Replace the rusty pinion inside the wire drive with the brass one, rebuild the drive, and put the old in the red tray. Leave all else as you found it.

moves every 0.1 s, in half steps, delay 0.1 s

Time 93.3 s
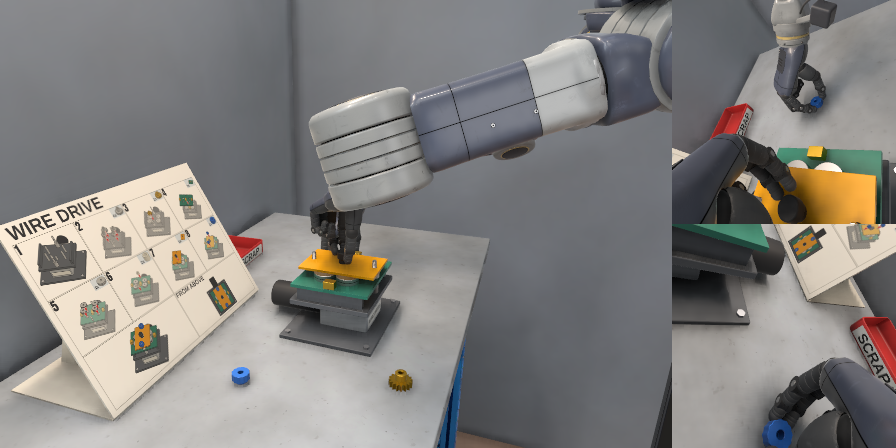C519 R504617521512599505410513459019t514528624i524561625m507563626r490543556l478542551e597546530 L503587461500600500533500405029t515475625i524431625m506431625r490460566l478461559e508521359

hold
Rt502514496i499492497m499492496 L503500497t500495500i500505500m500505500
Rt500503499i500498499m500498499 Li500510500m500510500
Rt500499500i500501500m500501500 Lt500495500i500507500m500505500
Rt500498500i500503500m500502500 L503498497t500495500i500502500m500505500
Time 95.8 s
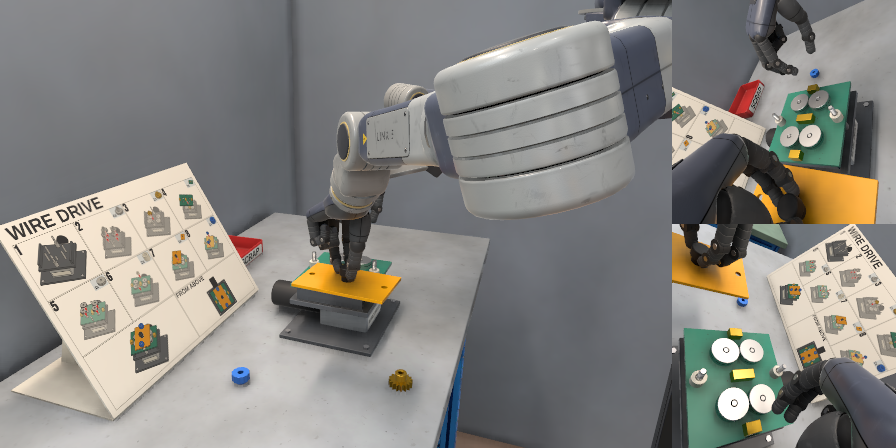C519 R513578474504600502411504454032t515523624i524570625m507571626r490540566l478539559e593537535 L504577415500600501533501406015t515468624i524438625m506439625r490458556l478459551e535509314

R522518410498496506500e470528470 L505526406e580502452
R517538429496496505500e483532470 L503546414e569520466
R509552461 L502570437e550540484
R503556490 L502588463e527548496
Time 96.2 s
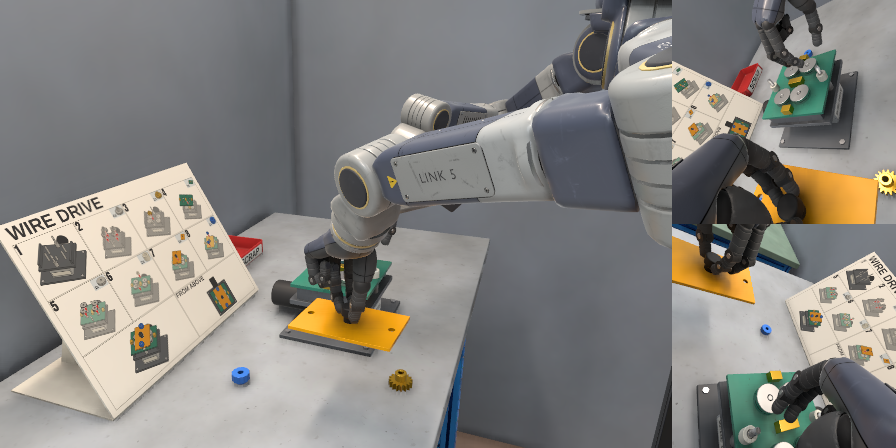C519 R517583455500600500413500451032t515523624i524570625m507571626r490540566l478539559e589543529 L505585395500600501533501406015t514468624i524438625m506439625r490458556l478459551e551513306

R503546503 L503596484
R503530503 L502596494
R503514503 L503582500
Rm500501500 L503564500t503478492i497513495r500499499e493534515
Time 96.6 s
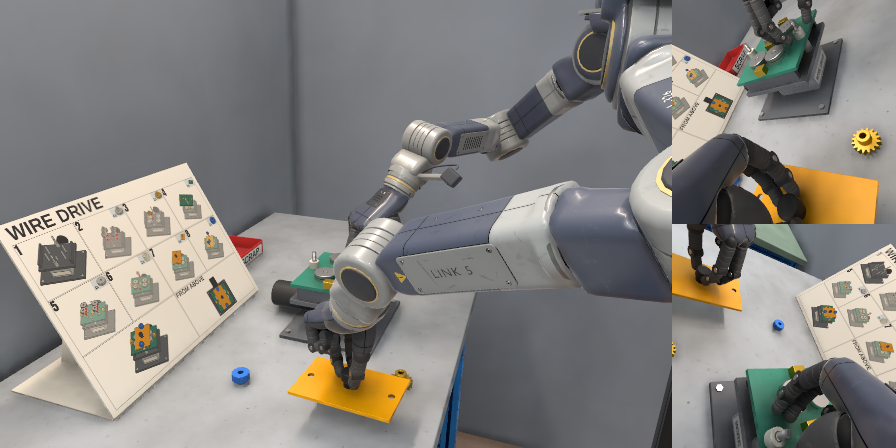C519 R517592455500600500413500451031t515523624i524570625m506568625r490540566l478539559e591546527 L505606391500600501533500406015t514468624i524438625m506439625r490458556l478459551e553526309

Rm500502500 L503544500e493522512
Rm500503500 L502526501e498518509
Rm500503501 L502510501
Rm500504501
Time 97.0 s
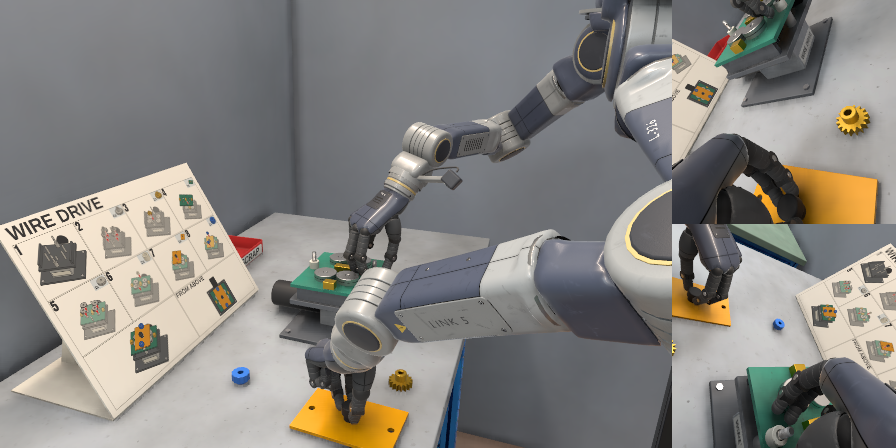C519 R517592455500600500413500451031t515523624i524570625m506568624r490540566l478539559e592546527 L505615391500600500533500406015t515469624i523438625m506439625r490457556l478459551e552529310

Rm500504502
hold
Rt500503500i500496500m500499501 L502500501t503483495i499509497m500508497
R502502501t500511500i500488500m500489500 Lt501494499i500503499m500503499
R500504503m500489500 Lt500501500i500499500m500499500
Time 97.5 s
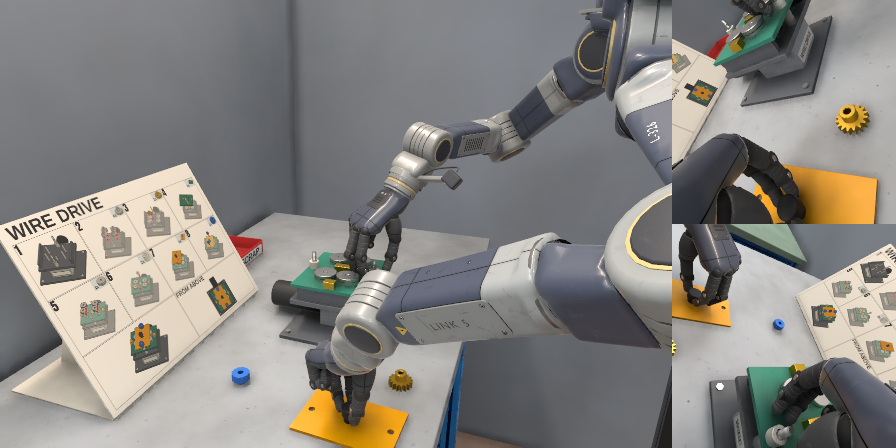C519 R517592455500600500413499451028t515525624i524568626m506568625r490540566l478539559e592546527 L505615391500600500533500406015t515469624i524438625m506439625r490457556l478459551e552529310

R500504503t500509500i500494500m500495500 L503500500t500502500i499498500m500498500
Rt500500501i500497500 Lt500503500i499497500m500496500
R502500501t501506498i499496499m500496498r500500499 Lt500503500i500496500m500496500
Rt502514495i498492497m499492497r500500497l501500497 Lt500504500i500495500m500494500r500502504l500500503
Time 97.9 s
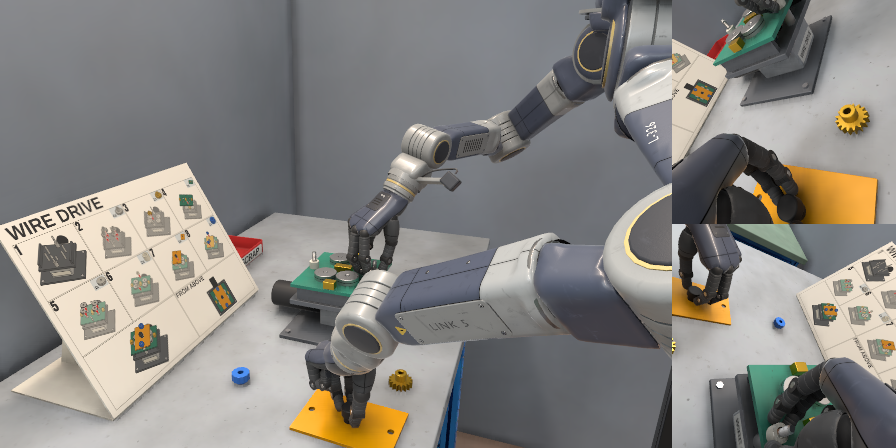C519 R517593456500600500413500451013t515532625i524559626m506560625r490540566l478539559e592546527 L505615391500600500533500406022t515473625i523435625m506435625r490457556l478459551e552529310

Rt502521491i498490495m499489495 Lt500502500i500497500m500496500r500501503l500501503
Rt502520492i498491496m499491496r500500497 Lr500502506l501502506
R502498501t501521492i498490497m500490496r500500497l501501498 Lr500501504
R502498501t500520493l501501498 L502496501l500500503
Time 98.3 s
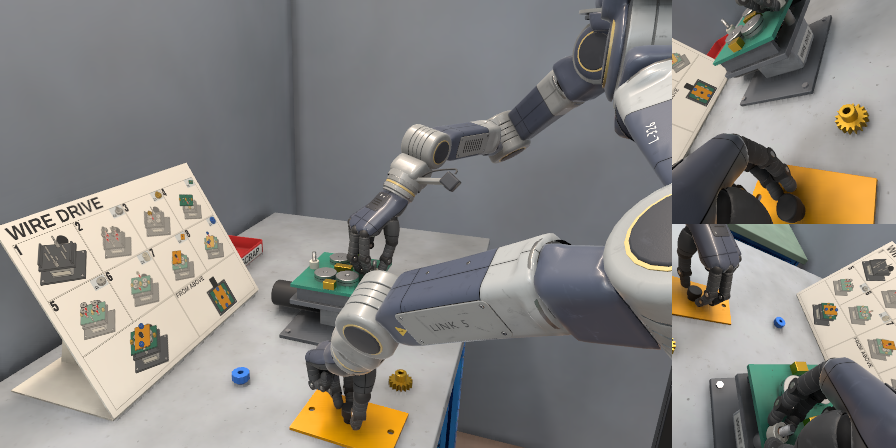C519 R517593456500600500413500451008t516534623i523557624m505557624r490540563l479539556e592546527 L505615391500600500533500406029t514475625i523432625m506431625r490459561l479460556e552529310

Rr500500497l500501498 L502478501r500500502l500500502
Rl500500498 L500454500r500500502
R502494501m500491496r500501497l500500498 L501430498r500500502
R502490501t499519493i498491496l500501498 L503414503r500500502l500500501e495446483
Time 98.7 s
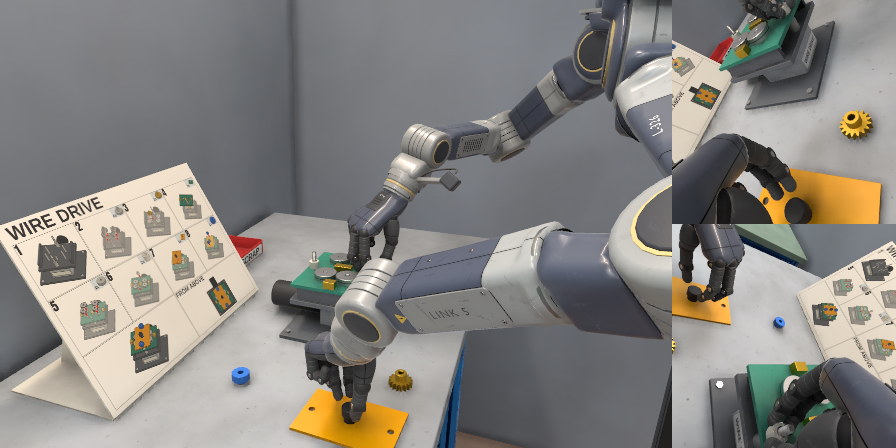C519 R517593456500600500413500451008t516534624i523557625m506557625r490540559l479540553e592546528 L504606391500600500533500405029t514475625i523432625m506431625r490460564l479461559e553524308

R503482500t499518493m500492496r500501498l500501498 L502404510r500500502e489440488
R503476500t499517494i499492497r500501498 L498400522e481442495
R502466501l500501499 L493410543
R502456501t499519493i498491497m499490496r499501499 L490426566
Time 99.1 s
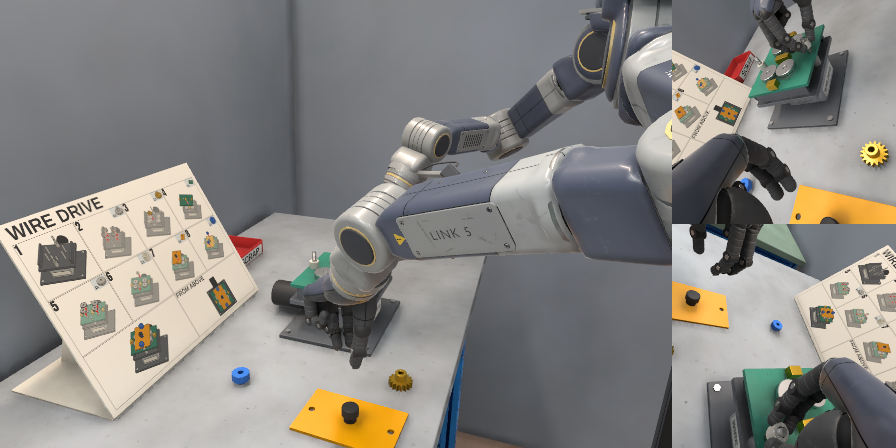C519 R517589456500600500413500451008t516534624i524557625m507558625r490541557l478541551e590545528 L504587394500600500533500406029t514475625i523432625m506431625r490460566l478461559e548512307

R502450501 L484448585
R499452507 L482470599
R488470540500502500500t500517494m500490495r500502500 L481488603e408498569
R475490575500504500500 L482496604
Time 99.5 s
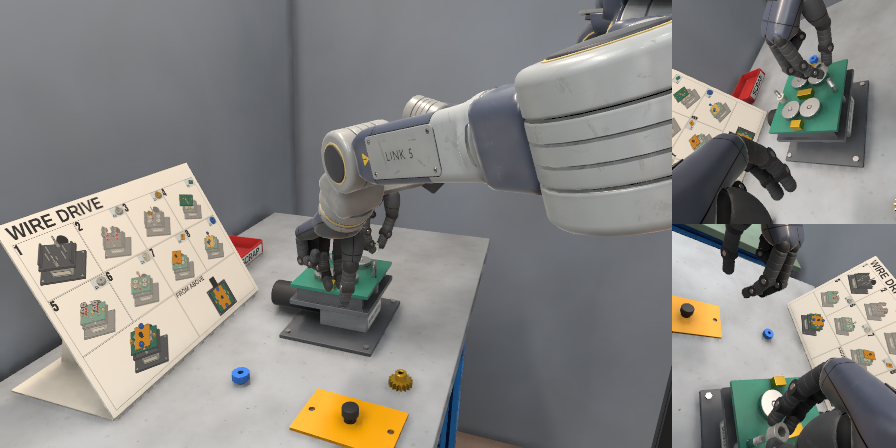C519 R515578459500600500412500452008t515534624i523557625m506558626r490542556l478542551e589540531 L499578417500600500533500405029t514475625i523432625m506431625r490460566l478461560e529509319

R467498597500506500500t500516494i499492497m500491495e533480527 L484498605
R467500604500506500500e529478524 L484498605
R464502605500506500500t500516495e523482519 L481498603
R463504602500506500500t500517494e515488513 L482498601
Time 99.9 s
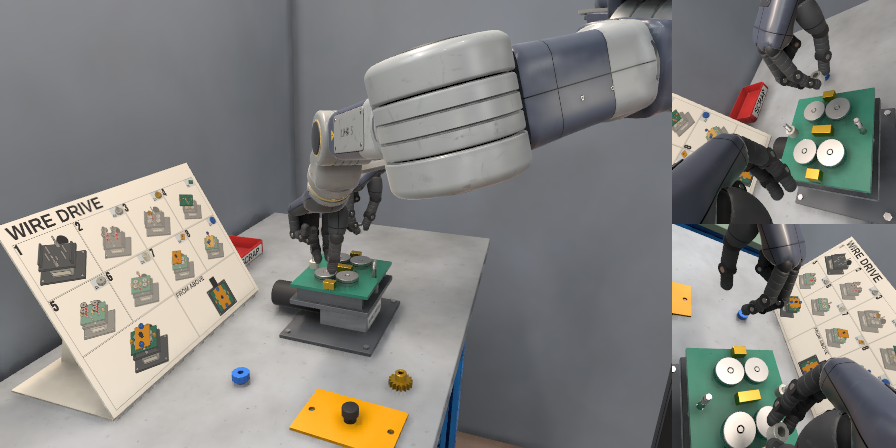C519 R507579482500600500410500456008t515534624i524556625m506558625r490543556l478542551e596536536 L495578440501600500533500405029t514475625i523432625m506431625r490460566l478461560e514511339

R466518599e511496506 L481498603
R468536590502504501500t500519493i498492497m499490495e507504501 L482502599
R475562572502504501500e503520490 L486520584
R482586550500504500500e500532482 L491540562
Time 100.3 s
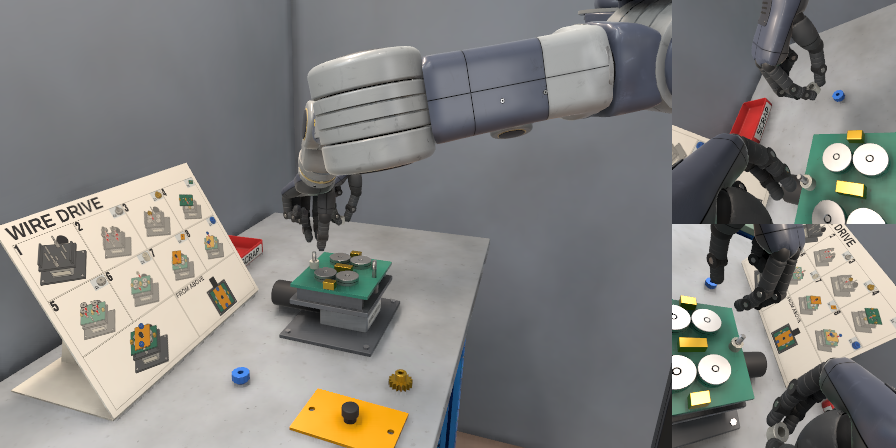C519 R501585500500600500409500458008t515534624i524556625m506558625r490543556l478542551e598537536 L491579460500600500533500405029t514475625i523432625m506431625r490460566l478461560e506514360

R493600525t500519493i498491497m500489495e499540476 L495552532
R499604507e497542472 L498556506
R503592497e497536472 L499544494
R501574496e495528475 L501528496
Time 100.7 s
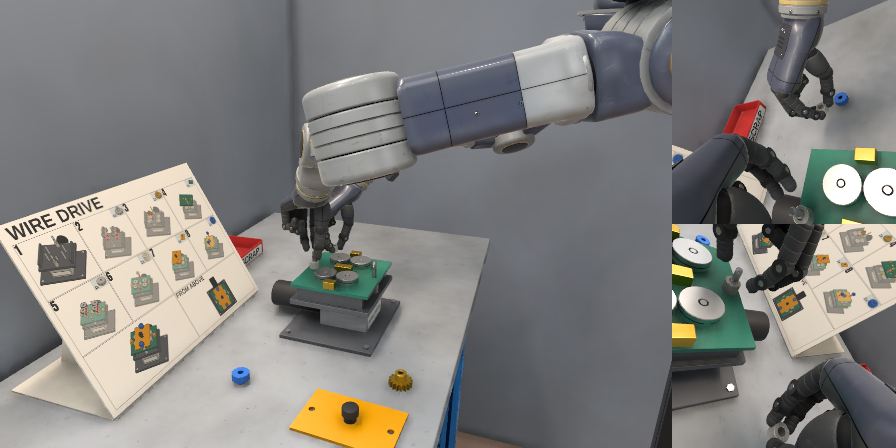C519 R499607505501600500409501459008t514534624i524556625m506558625r490543556l478542551e597546530 L490590466500600500533500405029t514475625i523432625m506431625r490460566l478461560e507520366

R503552497t500517494i498493497m499490495e494520482 L503514497
R504532498t500511497i499496498m500493497r500500499e496512489
R503514500t499510497
hold
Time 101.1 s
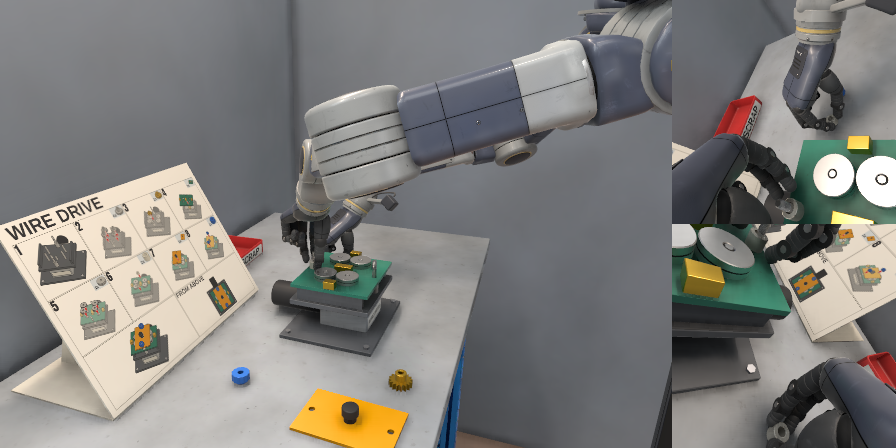C519 R499617505501600500409500459008t514534624i524556625m506558625r490543556l478542551e597549528 L490593466500600500533500405029t514475625i523432625m506431625r490460566l478461560e507521366

Rt500512496
hold
Rt500510497i499497499m499494498 Lt501495500i500504500m500504500
Rt500503499i500499499m500498499 Lt501494500i500511500m500511500
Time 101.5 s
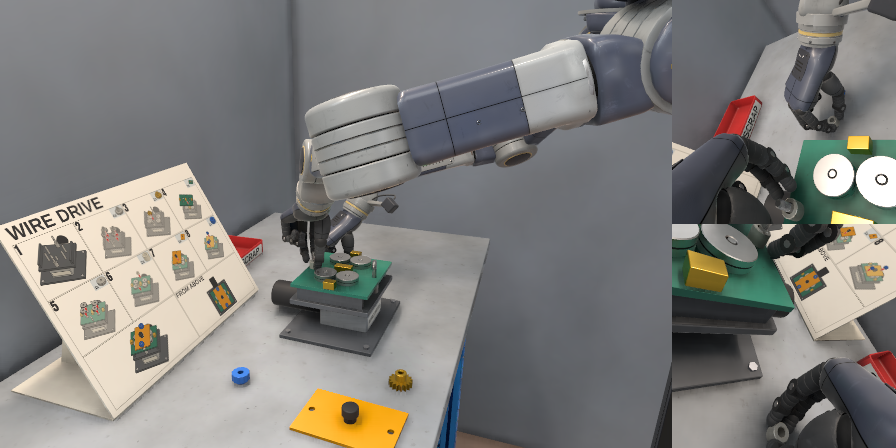C519 R499617505500600500409500459009t514533624i524556625m507558625r490543556l478542551e597549528 L490593466500600500533500405028t515475625i523432625m506431625r490460566l478461560e507521366

R501498498t500499500i500501500m500501500 Lt500494500
Rt500498500i500502500m500502500 L503500497t500495500i500505500m500505500
Rt500497500i500503500m500503500 Lt500495500m500502500
Rt500496500i500504500m500504500 Lt500496499i500503499m500502499
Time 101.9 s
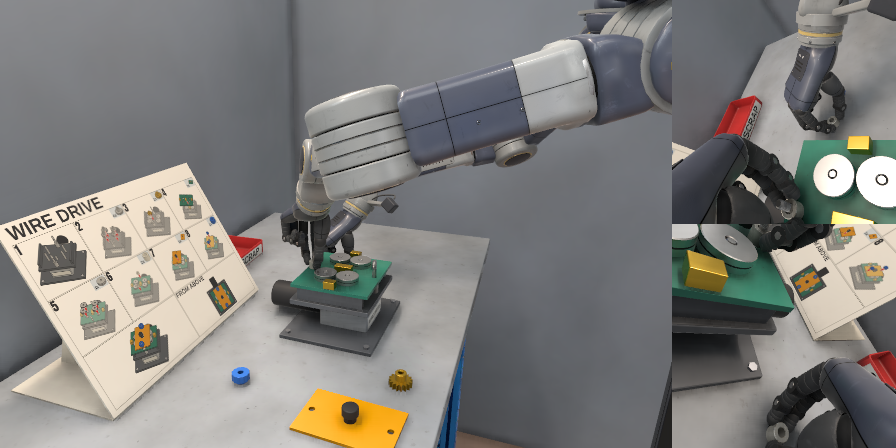C519 R499617505500600500409500459013t514531624i525558625m506560626r490543556l478542551e597549528 L490593466500600500533500405013t515468625i524440626m506440626r490460566l478461560e507521365

Rt500489500i500514500m500512499r500498504l500498504 Lt501488496i499508498m500507497r500500498l501500498
Rt501489500i499515500m500513499l500499503 Lt502481493i498512496m500511495r500500497
Rm500509500r500498507l501498505 Lt502479492m499511495r500500497l501500497
Rr500500504l501500503 Lt502478492i497513495m499512495r500500497
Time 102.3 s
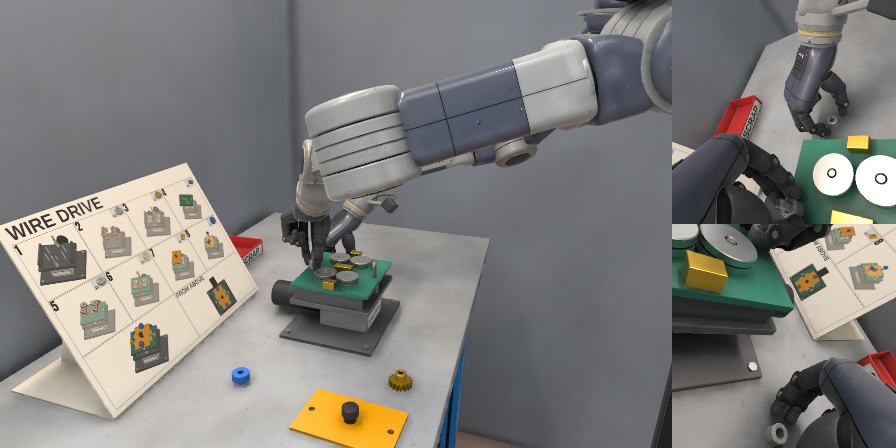C519 R499617505500600500409500459037t515521624i524572625m506573625r490541559l478541554e597549528 L490593466500600500533500405009t515466624i524442626m507442625r490460564l479460558e507521365

Rr500500504l500500503 Lt502479492r500500497l500500498
R501492498l500500502 L501496498r500500497l500500498
R501486498i500500501r500500502 L501494498t503481493r500500497l500500498
R501472498l500500501 L503484497t503482494i498511496m500511495r500500497l500499498
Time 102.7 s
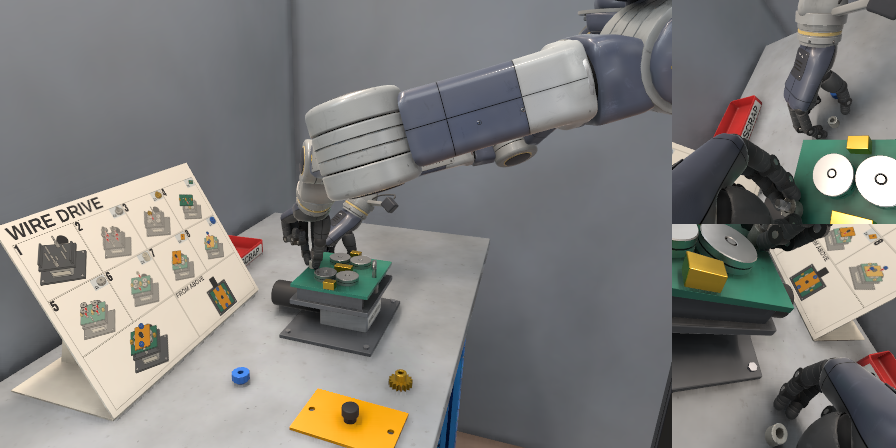C519 R499616505500600500409500459041t515519624i524575625m506575625r490541564l478540558e597548528 L490592466500600500533500405008t514465624i524442625m506442625r490460560l479460554e507521365

R501456498r500499501l500500501 L503474497t503484494m500510495l500499498
R501432498r500499501 L503464497t503486495i498509497m500508496r500499498l500499498
R503414497e500464526 L503456497t503487496i498508497l500499498
R503402490l501499501e496458527 L504450498t503488496
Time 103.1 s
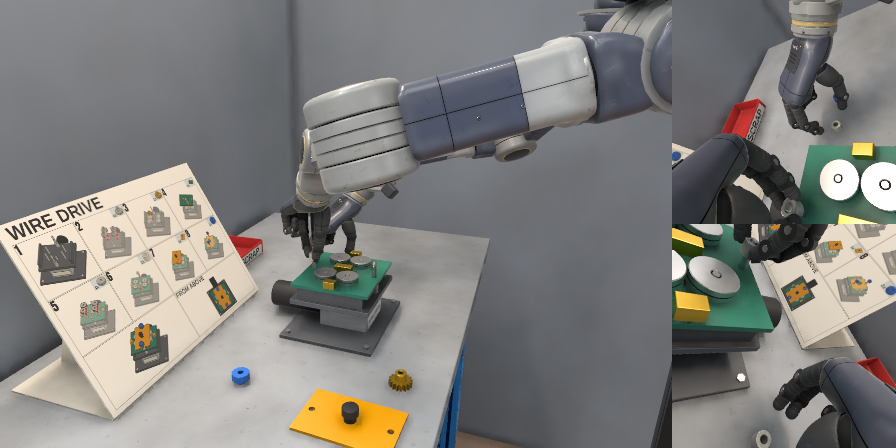C519 R499602505500600500409500459041t515518624i524575626m506575625r490540566l478540559e598543532 L490585466500600500533500406009t515466624i524442626m507442625r491459557l478459552e506517364

R502398478e489458522 L501452493r499499499l500499499
R499406458e479462516 L485468467500498500500t502487496
R496420435500498500500e468466508 L465488438500496500500t503483495i498509497m499508497r499499499e508492452
R496444414e460478498 L456500421500494500500t503481494i498510497m499510496r500498499e518498440
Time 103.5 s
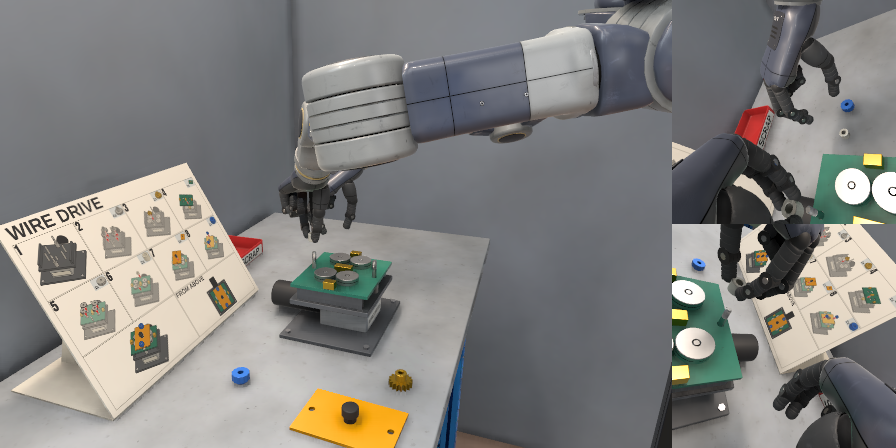C519 R499584499500600500409500459041t515518624i524575626m506575625r490540566l479539560e594535536 L487578461500600500534500406009t515467624i524443625m507442625r490458556l478458551e507513358

R496466401e452486486 L456502415500494500500t503481493i498510496e519504438
R495484395e448496478 L457508413500494500500t503484494i498509496m499509495e522510441
R495494395e444500470 L456518418500494500500t503487496i498508497m500507497e525516448
R496498394500498500500e441502465 L461540427500496500500t503489497i498507498e523528462
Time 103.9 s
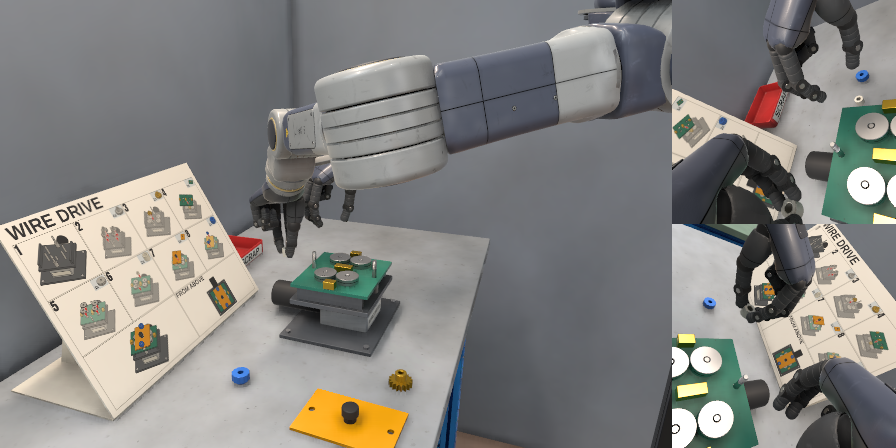C519 R497577477500600500409500459041t515518624i524575626m506575625r490540566l479539560e583533532 L477580443499600500538500408008t515466624i524443625m506443625r490457556l478458551e512515344

R497502397e442504460 L468558441500496500500t503485495i498509497m500507497e520538475
R497520412e455512461 L479576460t502486496e516546493
R499542435e472520464 L489588476t502487496i498508497m499506497e513550506
R501554467 L498592490t502489496i498507497e512554517
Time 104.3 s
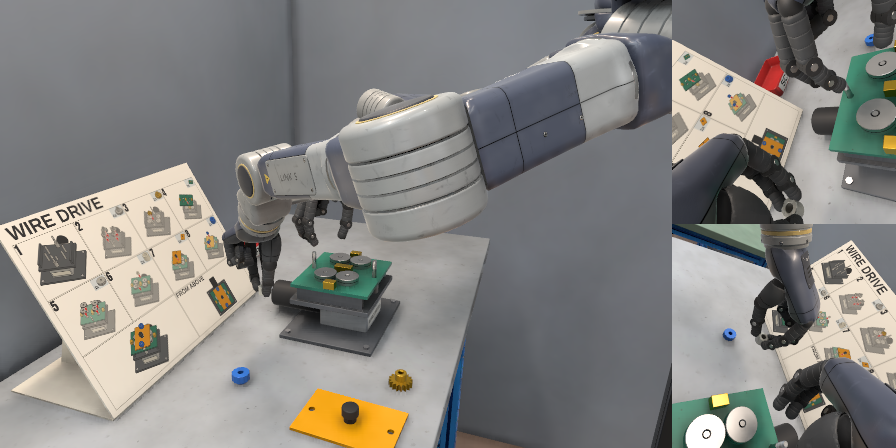C519 R496581456500600501409501458041t515518624i524575626m506575625r490540566l479539560e573536523 L470594431500600500540500408008t515466624i525443626m506443625r490457556l478458551e516525341

R502554491 L501590498499498502500t503490497i498506498m500505498e509552523
R504542501 L503574503t503489497e508544525
R504528501 L503556503t503484495i498509497m500507497e508534519
R502514501 L503538500500500500500t502483494m500508496e505524517
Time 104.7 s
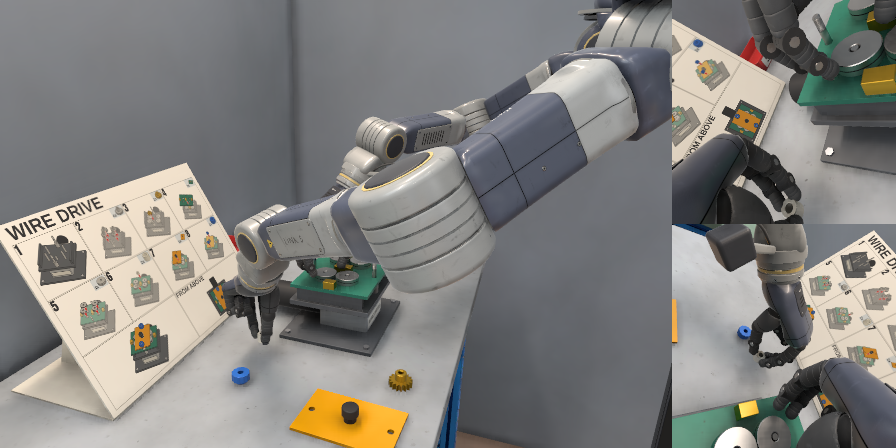C519 R496591454500600500409500458041t515518624i524575626m506575625r490540566l479539560e574540521 L470613431500600500541500409009t516467624i524442626m506443625r490457556l478458551e518534345

L503524500t502484495i497510496
L501510498t503486496i497509497m500507497
hold
Rt500501501 Lt503486496i498508497m499506497
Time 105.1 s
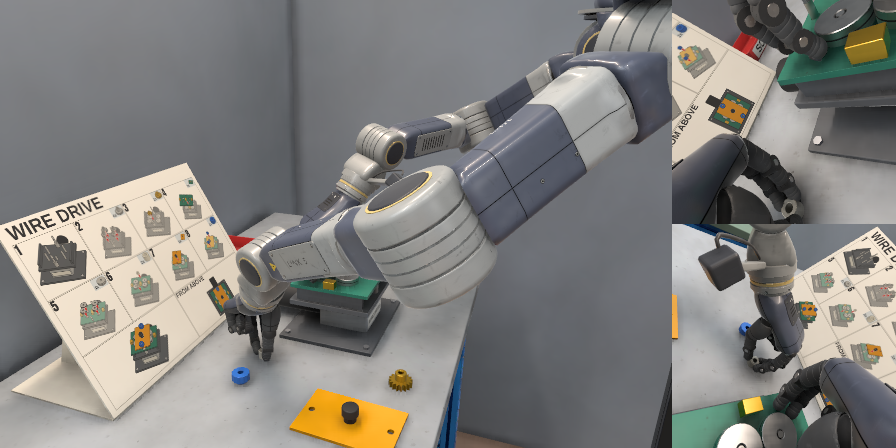C519 R496593454500600500409500458041t515518624i524575626m506575625r490540566l479539560e574540521 L470617430500600500541500409008t515467624i524443626m506443625r490457556l478458551e519536346

Lt502488496
Lt502489497i498507498m500505498
Lt502490497
R502498501 L503498503t502488497i499508497
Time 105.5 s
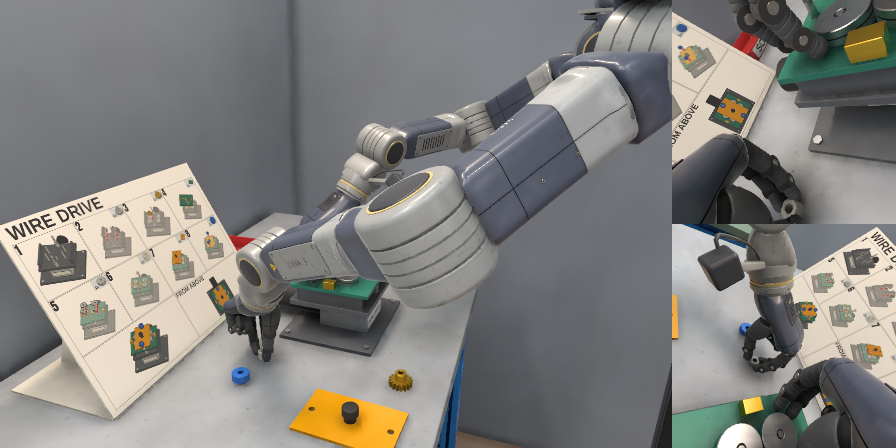C519 R496592454500600500409500458041t515519625i524575626m506575625r490540566l479539560e574540521 L470617430500600500541500409009t516467624i524442626m506443625r490457556l478458551e519536346

Lt502489497i499507497
Lt501491497m500504498
Lt502492498i498505498m500503498
hold
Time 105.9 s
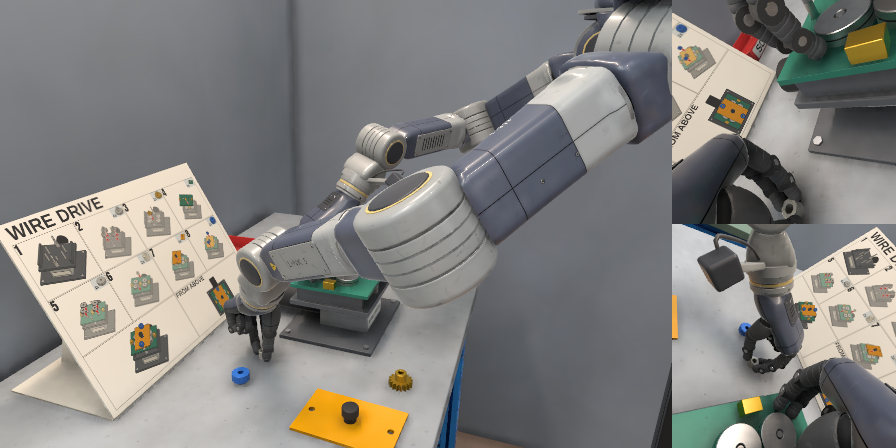C519 R495592454500600500409500458040t515519625i524575626m506575625r490540566l479539560e574540521 L470617431500600500541500409009t515467624i524443625m506443625r490457556l478458551e519536346

Lt502489497i498506498m500505498
R504500501t500506500i500494500m500495500 Lt501494498i499503499m500502499
R503500503 Lt499500500i501500500m500500501
Rt500503500i500493500m500495500 Lt500502500i500499500m500498500
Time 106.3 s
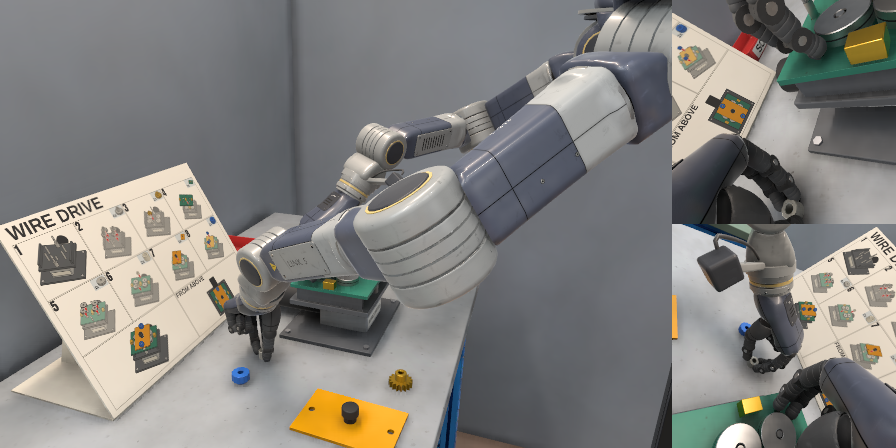C519 R496593454500600500409500458035t515521625i524571626m506572625r490540566l479539560e575540521 L470617431500600500541500409010t515468624i524442626m506443625r490457556l478458551e519536346

R502500501t500504499i500498499m500499499 Lt500503500i500498500m500497500
Rt501512497i499495498m500495498r500500499l500500499 Lt500504500i500496500m500496500
Rt502521494i499491497m500492497r500500497l500500497 Lt500507500i500491500m500491500r500501502l500501501
R503500503t502522494i499490498m499491497l501500497 L502496501t500511500i500485500m500486500r500504504l501503503
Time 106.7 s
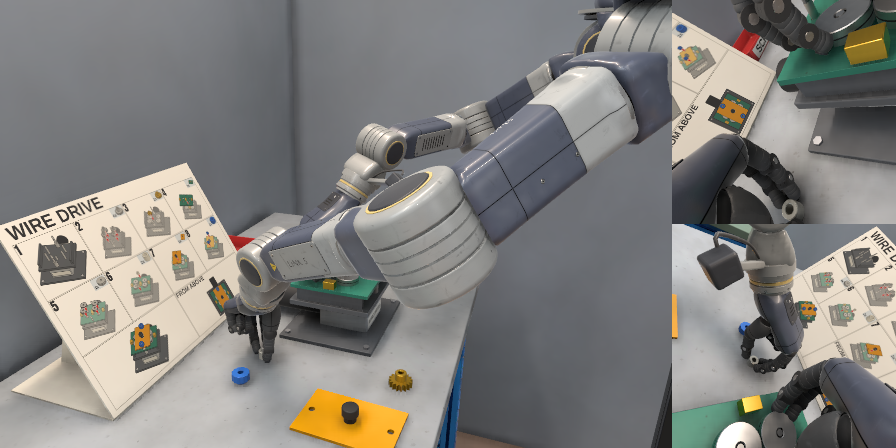C519 R496593454500600500409500458032t515523625i524570625m506571625r490540565l479539559e575540521 L470617431500600500541500409018t515472625i524439626m506438625r490457556l478458551e519536346

Rt501518496i499491498m499492498r500500497l501501497 L502490501r500501505l500501504
R502498501t500517496r500500497l501501497 L503480500t500505500r500501503l500501503
R502494501m500492498r500500497 L503466500r500499504l500499504
R502488501r500500497l500500498 L503444500
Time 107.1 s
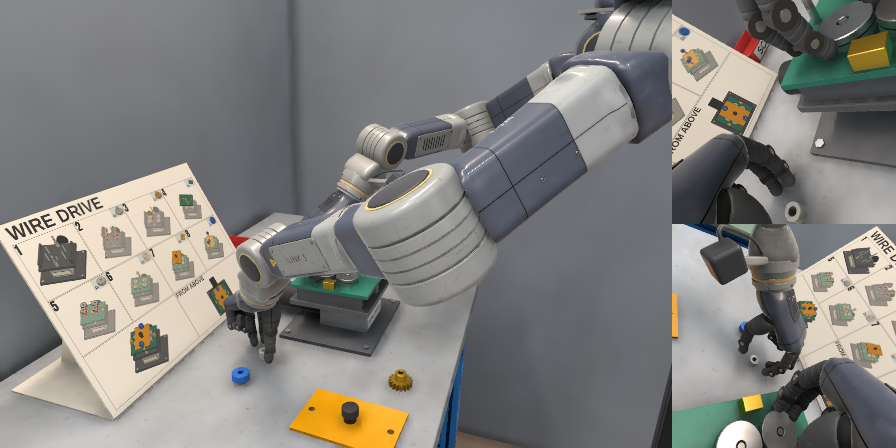C519 R496593454500600500409500458031t515524624i524570625m506571625r490540561l479540555e575540521 L470615431500600500541500409041t515481625i524425626m506426625r490459561l478460555e518534345

R502478501t501518495r500501497l500500498 L503422500r500499503l500500502e487454481
R502462501t501520495i498489498m500490497l500500498 L505406504r500500502l500500501e485442480
R502448501t502522493i498488497m500489496r500501498l500501498 L510398510e485442487
R509446515t502520495i498490498m500490497 L521402525r500501501l501500501e484446497
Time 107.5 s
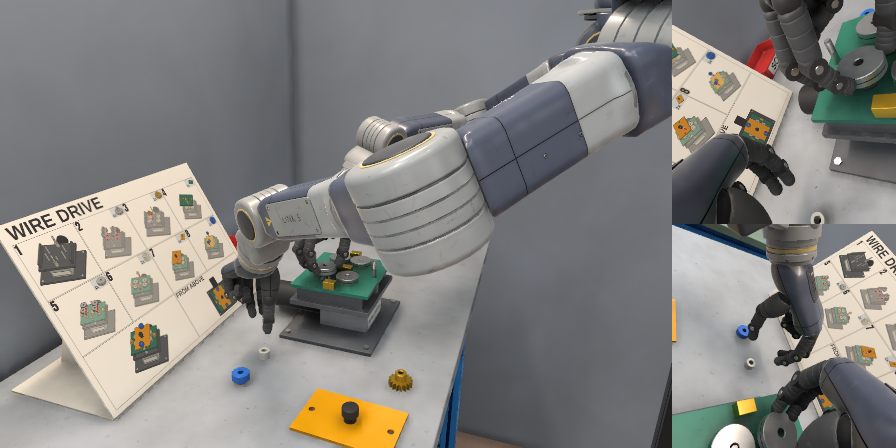C519 R495587454500600500409500458030t515525624i524569625m506571625r490541558l479540552e574537523 L470597431500600500541500409041t515482625i524425626m506425625r490458564l478460558e516523341

R521456543t501517496i499492498m500491497r499501499 L536412542r500501501e481452510
R534472572t502519495i499491498m500490497l500501499 L549430560500502500500e477458525
R542486591t502522494i498489497m500489496r500501499 L559454574l500501501e474468541
R546496602t502523493r500501499 L565476582e474482554
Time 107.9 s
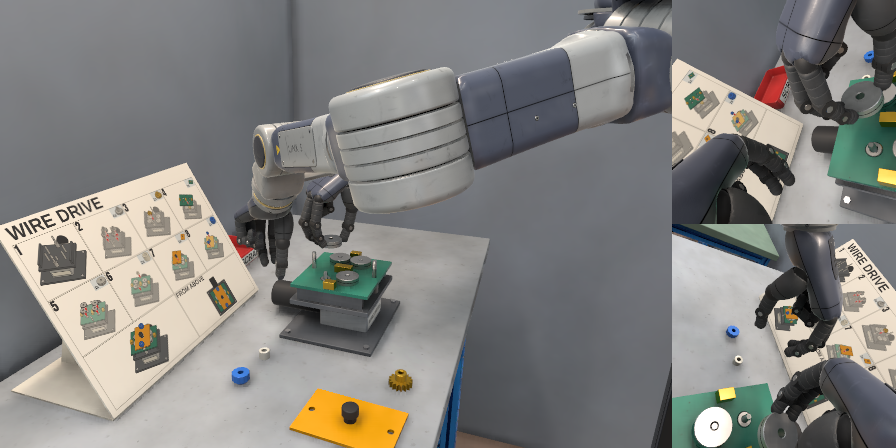C519 R500579465500600500409500458030t515524624i524569625m506571625r490542557l478541551e584535531 L478580441500600500540500409041t515482625i524425626m506425625r490459566l479460559e511513345

R545500604500502500500r500502499 L567490583e475494565
R543510599 L567498583500502500500e477500572
R542526594 L567498583
R536550579 L561510573
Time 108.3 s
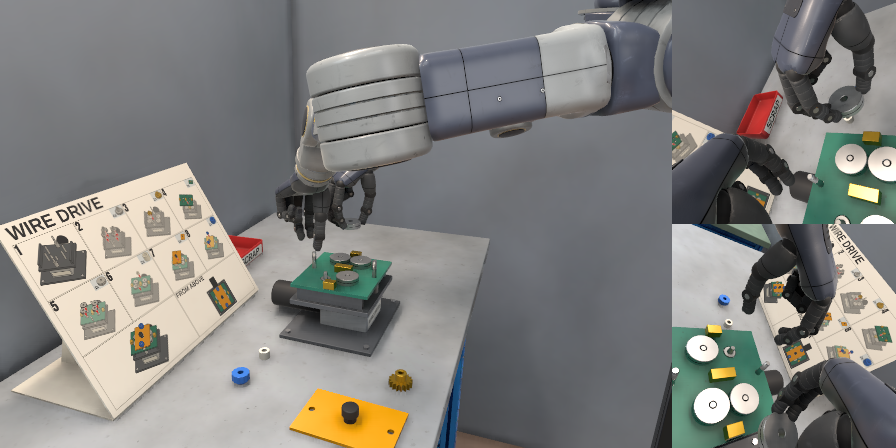C519 R511582491499600500409500459030t515525624i524569625m506571625r490543556l478542551e604536538 L495578462500600500539500408041t515482625i524425626m506425625r490460566l478461559e506512360

R528574561 L552532560
R518594538e531532484 L532548539e500530547
R509604515e512536479 L514556514e504530524
R503598503e502536476 L503550500e506528508
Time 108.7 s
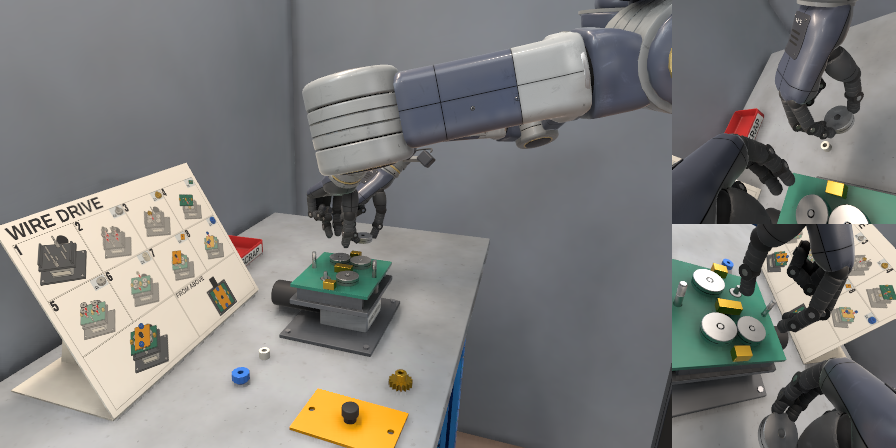C519 R515602500500600500409500459030t515525624i524569625m506571625r490543556l478542551e612544535 L502587472500600500540500408041t515482625i524425626m506425625r490460566l478461559e506519371

R501584498500502500500e496532476 L499536494
R501562496 L501520496
R503540497
R501520498
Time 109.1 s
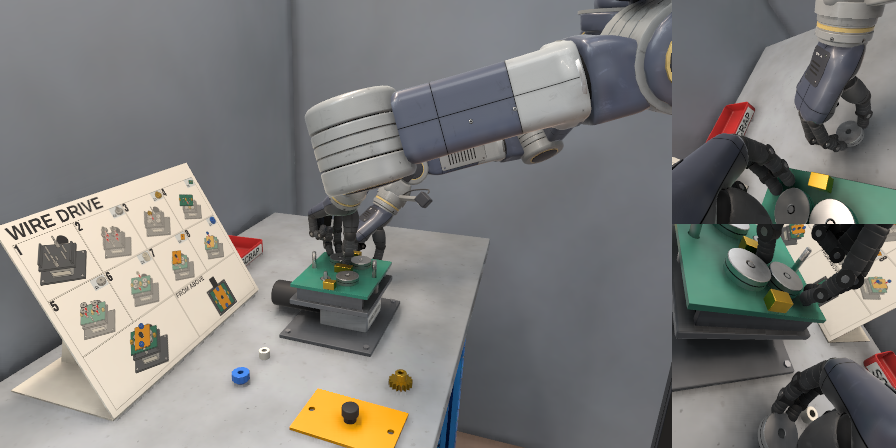C519 R515616500500600500409500459030t515525624i524569625m506571625r490543556l478542551e612549531 L502593471500600500539500408041t515481625i524425626m506425625r490460566l478461559e507522371

R503506497
hold
hold
hold
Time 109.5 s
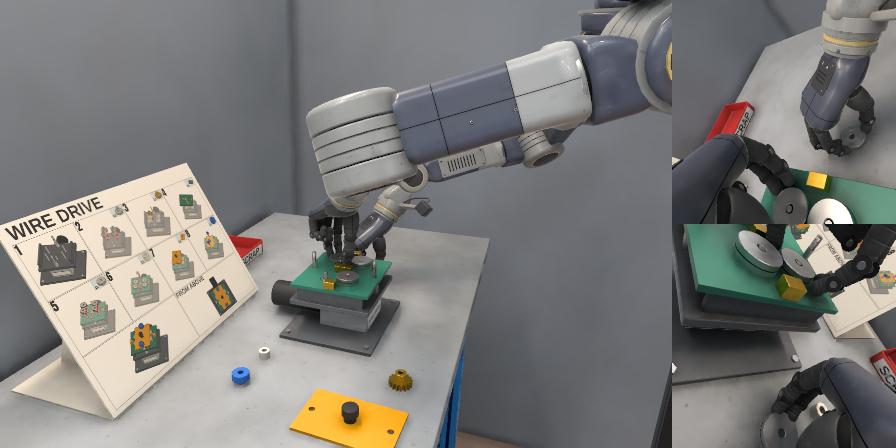C519 R515617500500600500409500459030t515525624i524569625m506571625r490543556l478542551e612550530 L502593471500600500539500408041t515481625i524425626m506425625r490460566l478461559e507522371

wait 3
R501498498t501511497i499494498m500494498 L501500496t500494500i500506500m500505500
Rt499500500i500499500m500499500
Rt500499500i500502500m500502500 Lt500495500i500506500m500505500
Rt500498500i500503500m500503500 Lt500498500i499502500m500501500
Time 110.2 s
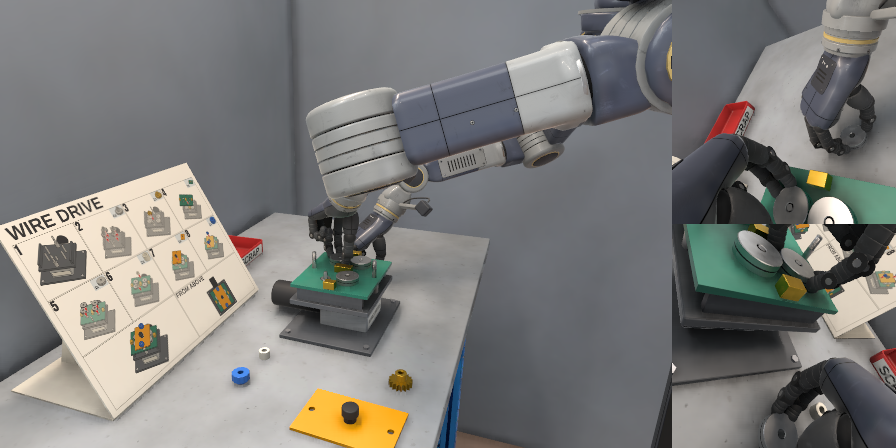C519 R515617500500600500409500459033t514522624i524569625m506572625r490543556l478542551e612550530 L502593471500600500539500408034t515478625i524429626m506429626r490460566l478461559e507522370

Rt500497500i500504500m500504500 Lt501490498i499506499m500504499r500500499l501500499
Ri500504500 Lt502481495i499510497m500508497r500500497l501500497
Rt500497500m500501500r500499502l500499501 Lt502476493i499512497m499511496
R501496498r500498504l500499504 Li498512497r500500497l501500497
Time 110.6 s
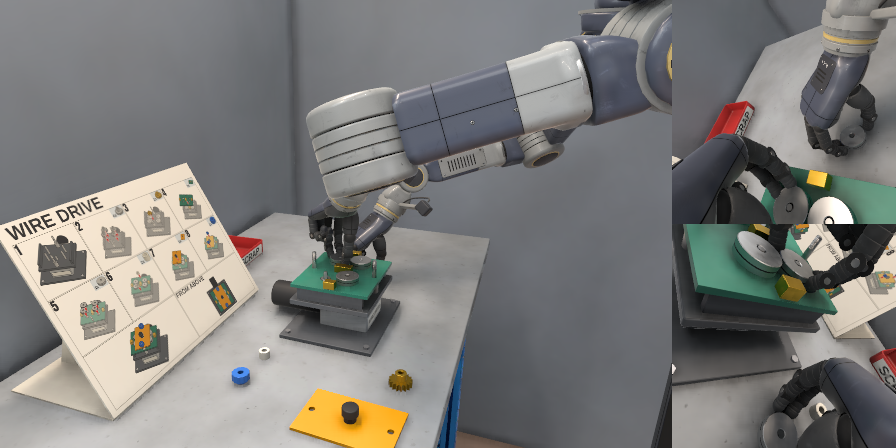C519 R515617500500600500409500459041t514519624i524574625m506575625r490543557l478541551e612550530 L502593471500600500539500408031t515476624i524430626m506430625r490460563l479461557e507522370

R501478498t501499500r500496505l501498506 L501496498t502480495r500500497
R501456498r500499506l500500504 L501492498t501484496i498510498m500508498l500500498
R503434500r500500504l500500503 L503482497r500500497l500500498
R501418498r500501503e495466525 L503472497l500500498
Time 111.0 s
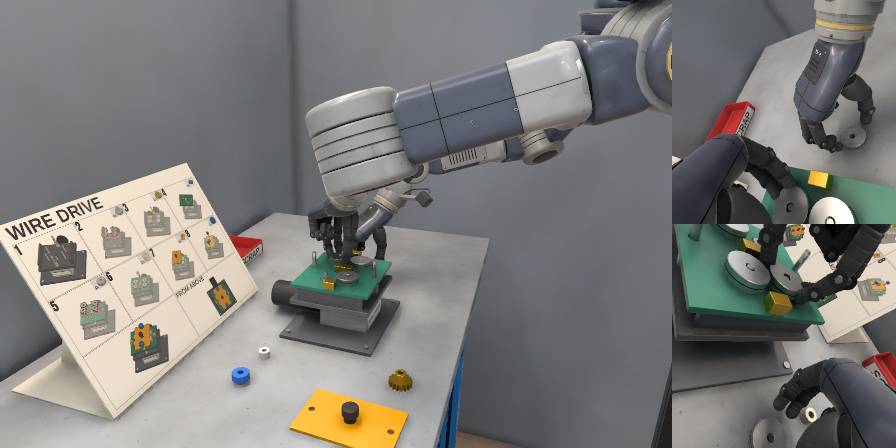C519 R515609500500600500409500460041t515519624i524575625m506575625r490541563l478540556e613547532 L502591471500600500539500408031t515476624i524430626m506431625r490460560l479461554e507521370

R501406496r500500502l500500502e493460528 L503456497r500499497l500499498
R500402490500504500500r500500502e488462524 L499444494
R501404477500512500500e483468517 L493450474
R499412463500520500500l501499501e476476511 L486464447t501481495i499512497m500509497r499499499l500499499
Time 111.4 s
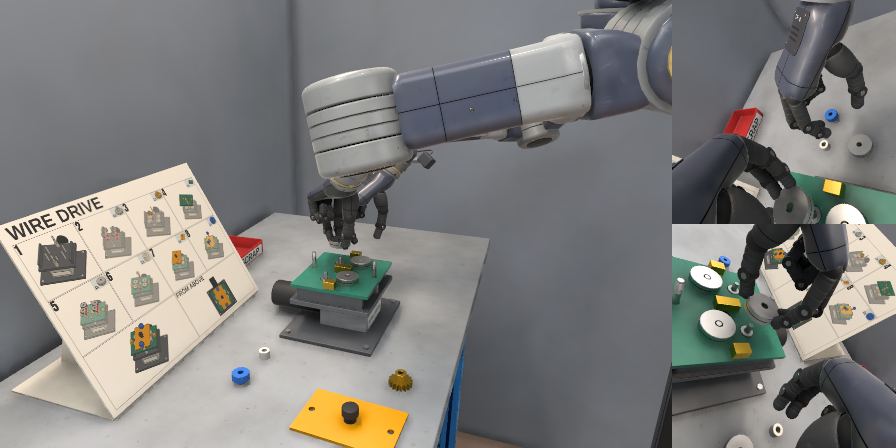C519 R515588499499600500407500463041t515519624i524575625m506575625r490541565l478540558e611539538 L501581469500600500540500408031t515476624i523430626m506431625r491459557l479460552e506516367

R496434451500528500500 L477480424t501479494i499513497m500510496
R494458444501532498500 L471492409t501477493i499514496m500511496l500499499e517488419
R495480439498534499500 L470498404r500499499e524486414
R497494441498534499500 L469500405500498500500e529484417
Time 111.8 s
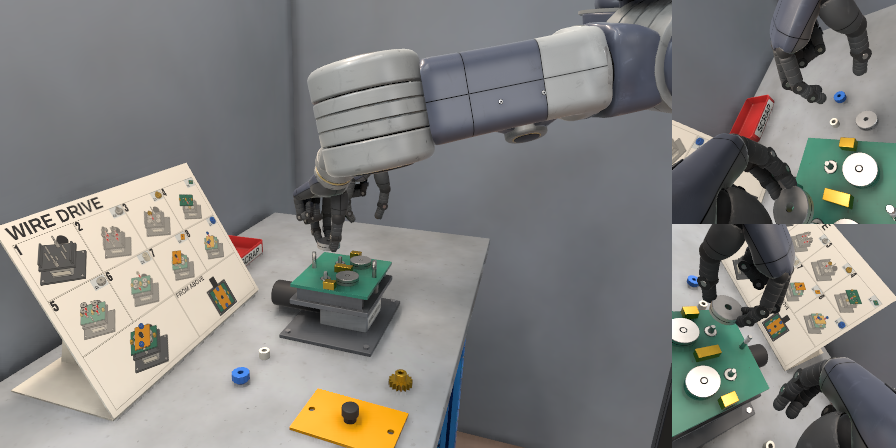C519 R514578487500600500401500486041t515519624i524575625m506575625r490541566l479539559e603539536 L495579450499600500540501408030t514476624i524431626m506431625r490458556l478458551e509512349

R497498443500534500500 L471506406r500499499
R497498443500536500500 L472514410
R497498443500536500500 L476536419
R496504445502532501500 L477556430e530524463
